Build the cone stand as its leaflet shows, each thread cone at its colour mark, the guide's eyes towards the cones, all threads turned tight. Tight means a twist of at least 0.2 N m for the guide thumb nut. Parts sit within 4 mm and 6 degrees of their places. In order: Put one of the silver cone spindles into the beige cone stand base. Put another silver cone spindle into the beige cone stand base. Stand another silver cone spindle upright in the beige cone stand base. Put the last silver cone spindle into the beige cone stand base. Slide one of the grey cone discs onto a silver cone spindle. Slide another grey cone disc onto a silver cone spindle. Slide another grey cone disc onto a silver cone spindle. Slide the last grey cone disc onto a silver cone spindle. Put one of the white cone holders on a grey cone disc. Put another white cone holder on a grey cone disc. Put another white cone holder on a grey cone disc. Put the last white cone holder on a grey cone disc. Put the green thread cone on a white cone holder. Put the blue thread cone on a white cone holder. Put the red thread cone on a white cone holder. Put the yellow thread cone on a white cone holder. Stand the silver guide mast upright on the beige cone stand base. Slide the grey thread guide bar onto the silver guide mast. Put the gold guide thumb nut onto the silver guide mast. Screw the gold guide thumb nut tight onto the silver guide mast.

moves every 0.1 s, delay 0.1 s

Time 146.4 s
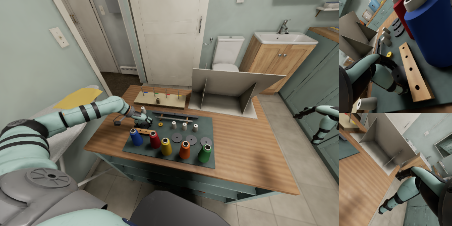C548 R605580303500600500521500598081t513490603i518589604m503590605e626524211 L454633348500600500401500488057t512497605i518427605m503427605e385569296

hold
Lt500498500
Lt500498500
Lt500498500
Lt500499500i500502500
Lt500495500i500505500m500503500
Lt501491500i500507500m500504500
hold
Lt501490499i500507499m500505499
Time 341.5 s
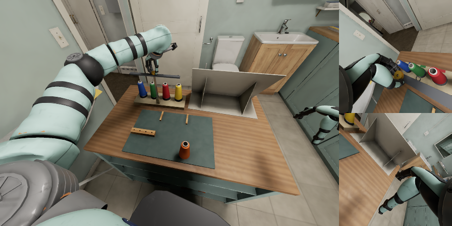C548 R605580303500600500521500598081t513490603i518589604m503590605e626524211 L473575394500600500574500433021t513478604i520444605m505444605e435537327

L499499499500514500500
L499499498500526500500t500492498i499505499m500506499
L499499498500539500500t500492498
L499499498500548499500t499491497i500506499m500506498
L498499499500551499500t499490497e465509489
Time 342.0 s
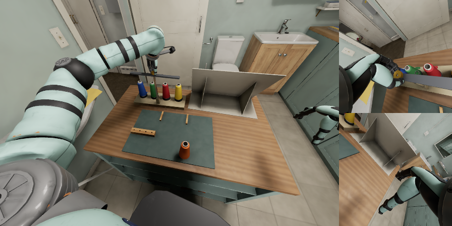C548 R605580303500600500521500598081t513490603i518589604m503590605e626524211 L473575394500600500534500406018t514476604i519445605m506445605e420541324

L498499499500551500500i500504499
L499499499500551500500
L499498499499551499500
L499498499499551499500
L499498499500551499500
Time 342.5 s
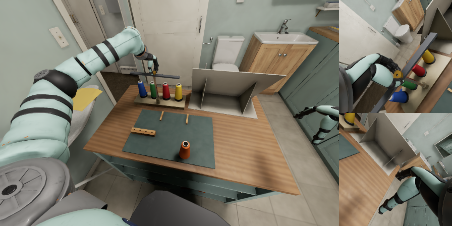C548 R605580303500600500521500598081t513490603i518589604m503590605e626524211 L473575394499600499441499419018t514476604i520446605m506445605e413546321

L499498499500551499500
L500499499500546499500t499495499i500502500m500503499
L501498499500536499500t500499500i500501500m500501500
L501498498500524500500t500501500i500499500m500499500
Lt500501500i500498500m500498500
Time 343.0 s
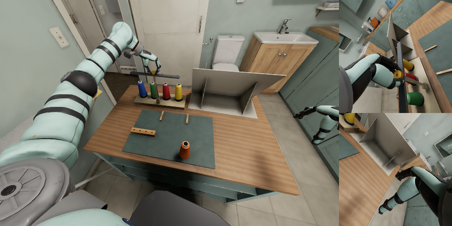C548 R605580303500600500521500598081t513490603i518589604m503590605e626524211 L473575394501600500401501489019t514477604i520445605m506444605e430547327

L500498498500502501500t499502500i500497500m500498500
Lt499503500i500497500m500497500
L499499498t500504500i500497500m500497500
Lt499503500i500497500m500497500
L499499498500499500500t499503500i500497500
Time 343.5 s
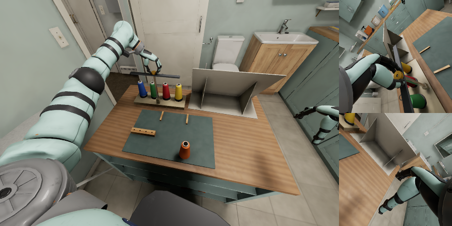C548 R605580303500600500521500598081t513490603i518589604m503590605e626524211 L473575394500600500400500494027t514480604i520441605m506440605e431546327

L499498498500490500500
L500498498500478500500
L499498498500465500500
L499498499500454500500
L500498498501449499500
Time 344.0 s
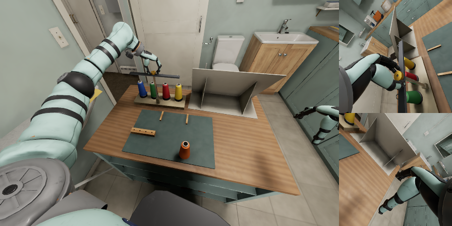C548 R605580303500600500521500598081t513490603i518589604m503590605e626524211 L473575394499600499411499454031t513483604i520439605m506439605e416548323

L501498498501448499500
L501498499500449499500
L501499499500449499500
L500499499500448500500
L500498500500448501500
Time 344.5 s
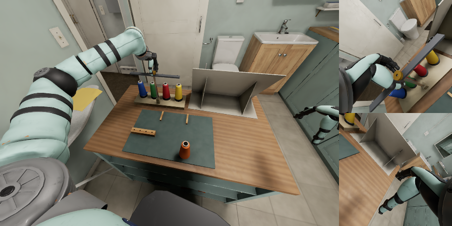C548 R605580303500600500521500598081t513490603i518589604m503590605e626524211 L473575394500600499491499400031t513483604i520439605m506439605e416541323

L500497500501448501500
L500497499501449501500t500498500i500502500m500502500
L500497498500458501500t500495500i500504500m500505500
L500498498500470501500i500504500m500505500
L499498498500484501500t500496500i500504500m500505500
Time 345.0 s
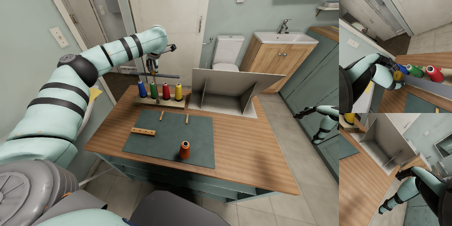C548 R605580303500600500521500598081t513490603i518589604m503590605e626524211 L473575395501600500572500430025t513480604i520441605m506442605e435536327

Lt500501500i499500500m500501500
L498499498500501500500t500496499i499502500m500502499
L499499499500503500500t500491498i499503499m499504498
L499499499500510500500t501489498i500505499m499505498
L499499498500520500500t500491498m500506498
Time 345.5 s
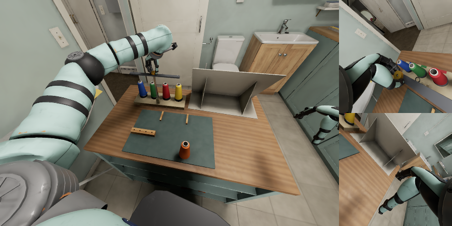C548 R605580303500600500521500598081t513490603i518589604m503590605e626524211 L473575395500600500575500434019t513476604i520445605m505444605e434536327

L499499498499533500500t500491498i500505499m500507498
L499499499499545500500t499491498i499505499e464508492
L499499499500551499500
L499499499500552499500t499490497
L499499499500552499500
